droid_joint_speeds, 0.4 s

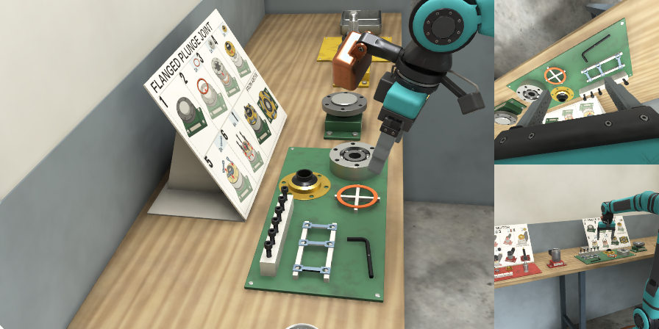R joints 10 -14 113 -3 65 13, 560 -101 974, 27 -10 -96, 37 93 0, 92. Camera 654 687 1427, 13 -85 -51, -99 -11 -8

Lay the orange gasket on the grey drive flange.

[0.25, 0.01, 0.29, -0.34, -0.60, 0.48, 0.16]
